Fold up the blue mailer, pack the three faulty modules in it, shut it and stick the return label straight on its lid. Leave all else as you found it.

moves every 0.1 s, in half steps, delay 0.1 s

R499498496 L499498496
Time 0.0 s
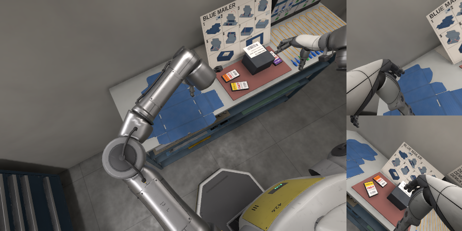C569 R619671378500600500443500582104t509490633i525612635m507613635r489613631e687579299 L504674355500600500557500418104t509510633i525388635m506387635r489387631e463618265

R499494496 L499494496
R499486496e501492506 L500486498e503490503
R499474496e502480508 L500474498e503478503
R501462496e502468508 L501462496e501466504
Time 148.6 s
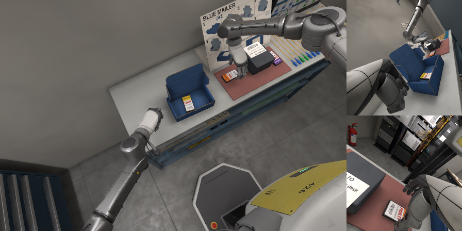C569 R574708395499600499544500410082t511502634i525599635m507600635r489600631e614616362 L474696324517588544468547418000t522452587i519449634m507453581r489457571e434639201

R506502501
hold
Ri500499500m500499500r500499500
R504518499502498500500t501504500i500495500m500495500r500496500e480510493
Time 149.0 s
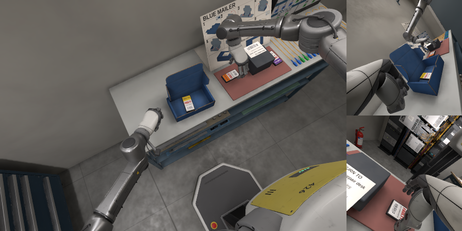C569 R575708396500600500546500411082t511502634i525599635m507600635r489600631e612617362 L474696324517588544468547418000t522452587i519449634m507453581r489457571e434639201

R504540501502496500500t501507500i500492500m500492500r500492500
R505548503500496500500t502510500i500490500m500489500r500490500
R505544503500496500500t502511500i500489500m500489500r500489500
R504530501t502511500i500489500m500489500r500489500
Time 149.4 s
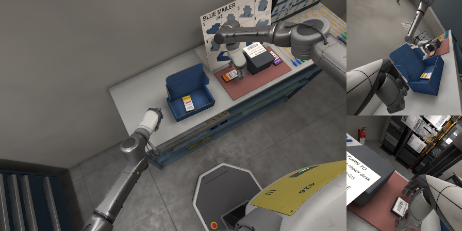C569 R575717397500600500548499413064t512510634i525590635m507591635r489591631e607622360 L474696324517588544468547418000t522452587i519449634m507453581r489457571e434639201

R504518499t502510500i500494500m500490500r500490500
R503508497t501508500i500495500m500495500r500495500
Rt500503500i500495500m499500500r500496500
Rt501511498i499493499m500498499r500496500
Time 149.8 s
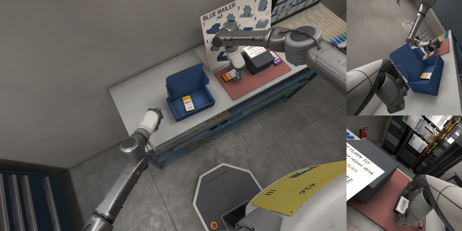C569 R575720397500600500549500413049t513517634i525583636m507581635r489581631e604627358 L474696323517588544468547418000t522452587i519449634m507453581r489457571e434639201

Rt502527494i499485497m500493498
Rt504541487i498476494m500488497r500493499
Rt503538488r500492498
Rt503538488i498476494m499486496
Rt503534490i498478495m500487497r500493498
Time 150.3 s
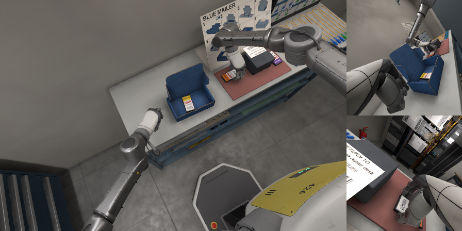C569 R575720397501600500549500413044t514521634i525581635m507581635r488580632e603627358 L474696324517588544468547418000t522452587i519449634m507453581r489457571e434639202

Rt502531492i498481496m500488498r500494499
Rt502526494i499484497m500490498r500495499
Rt501521496i499487498m500492499r500496499
Rt501517497i499489499m500493499
R503496497t500515498i499491499m500494499r501497499
R503484497t500514498i499492499
R504458499t500514498m500495499r500498500
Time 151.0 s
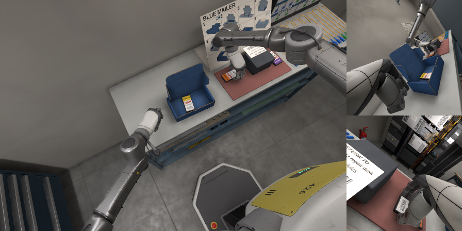C569 R575720397501600500549500413045t513518634i525580636m507580635r489580631e604626358 L474696324517588544468547418000t522452587i519449634m507453581r489457571e434639202

R503432497t500514498i500493499m500496499e529446518
R505444495t500515498
R503476497t501516497
R501496498t501516497
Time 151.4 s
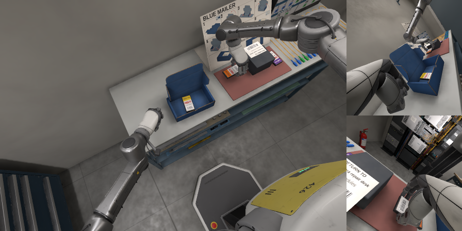C569 R576709397500600501549500413046t513518634i525580636m507580635r488580631e611617362 L474696323517588544468547418000t522452587i519449634m507453581r489457571e434639201

Rt501516497
R501498498t501518497i499491498m499494498r500497499
R495490479500516500500t501518497
R482480453500536502500t501519496
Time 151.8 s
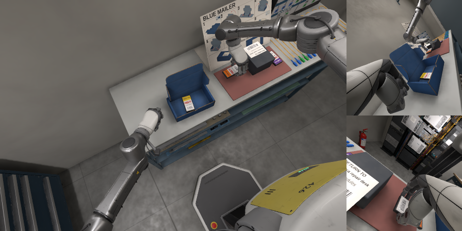C569 R575709397501600500548500412045t513519634i525580636m506580635r488580631e610617362 L474696324517588544468547418000t522452587i519449634m507453581r489457571e434639201

R475478440500548502500t501520496i499490498
R470482435500554500500t501522496i499489498m500493499e539482507
R469486433498556500500t501522496e542482504
R467484434499558502500t501522496e545482506
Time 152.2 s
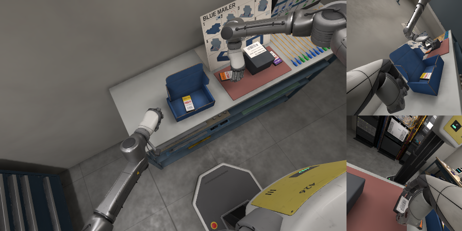C569 R569706384501600501514501401045t513519634i525580635m506580635r488580631e620613364 L475696324517588544468547418000t522452587i519449634m507453581r489457571e434639201

R469484433499556502500t501521496m500493498e546484503
R471484433499556502500t501520496i499490498e546482501
R469484433499556502500t500519496
R469486433499556502500t500519496m500494498
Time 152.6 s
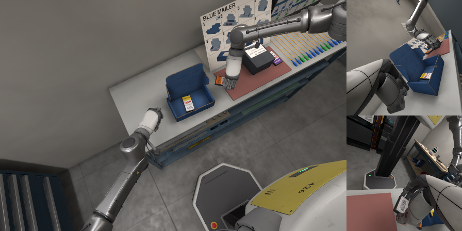C569 R562703370501600501472501404045t513519634i525580635m506580636r488580631e631608364 L474696324517588544468547418000t522452587i519449634m507453581r489457571e434639201

R467486434499556502500t500519496i499491498
R467486434500556502500t500520496e518468500
R457488434500556502500t501521496i499490498m500493498e499458502
R444490438499556504500t501523496i499489498e468454506
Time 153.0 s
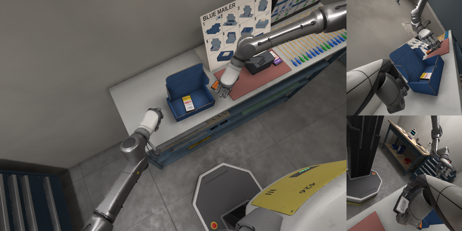C569 R554700357502600501436502424045t513519634i525580635m506580635r488580631e638601364 L475696324517588544468547418000t522452587i519449634m507453581r489457571e434639201

R445494452499544504500t501523495i499488498
R455496468500528502500t501523495
R462500478500522502500t500522496
R464500480500520502500t500521496i500489498e442466498
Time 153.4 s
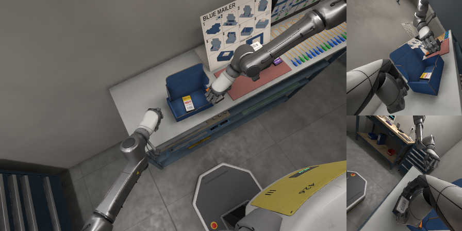C569 R543700348501600501416501445045t513519634i525580635m506580635r488580631e628591365 L474696324517588544468547418000t522452587i519449634m507453581r489457571e434639202

R466498477500518502500t500521496e469500499
R452500471499522502500t500521496e514568505
R428506466499532502500t500520496i499490498e525626502
R410510487501534504500t500520496r500498500e486618495
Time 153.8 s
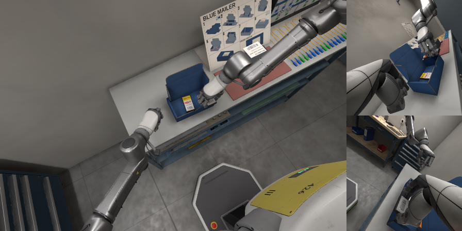C569 R532700343501600500408501460045t513519634i526580635m506580635r488580631e622593365 L474696324517588544468547418000t522452587i519449634m507453581r489457571e434639202

R406514513501522504500t500520496e442568491
R415522523500510502500t500520496
R435538522t500520496
R461552518t500520496
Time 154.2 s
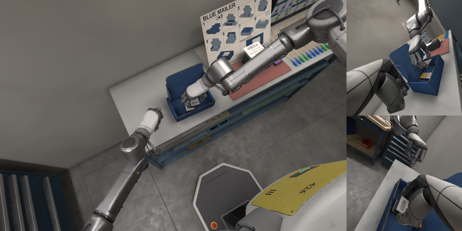C569 R513705345501600499404501473045t513519634i525580635m506580635r488580631e613608364 L474696324517588544468547418000t522452587i519449634m507453581r489457571e434639202

R486560510t500520496
R501554504t500520496
R504536501t500520496
R504518499502500501500t500520496
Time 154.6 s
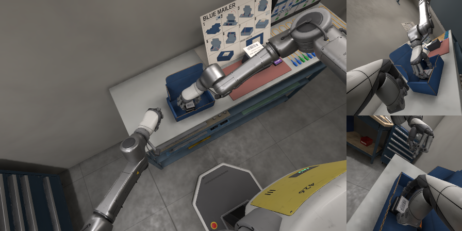C569 R510717347501600500404501473045t513519634i525580635m506580635r488580631e606616361 L474696324517588544468547418000t522452587i519449634m507453581r489457571e434639202

R501506498t500520496
Rt500520496
R504500499t500521496
Rt500521496
Rt500511498i499495499m500496499r500499500
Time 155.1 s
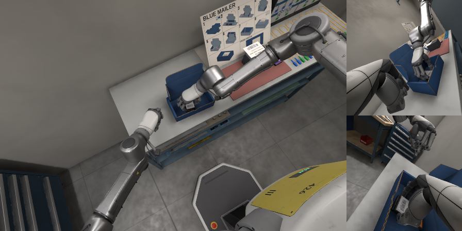C569 R510718347500600500404500473045t513519634i525580635m506580635r488580631e606619361 L474696324517588544468547418000t522452587i519449634m507453581r489457571e434639201

R504502499t500499500i500499500m500499500r500499500
R504504499i500501500m500501500r500501500
hold
Rt500501500i500501500m500502500r500502500
Rt500499500i500502500r500502500
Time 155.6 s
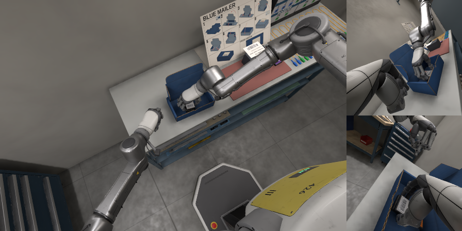C569 R510719347500600500404500473049t513516634i525581635m507581635r488581631e606619361 L474696324517588544468547418000t522452587i519449634m507453581r489457571e434639202

R501492498t499496500i500506500m500506500r500505500
R501478498t499492500i500510500m500511500r500509500
R501454498t499491500i500512500m500513500r500512500
R503424497t498491500i500511500m500511500r500512500
R526418489500504500500t498491500i500510500m500510500r500512500
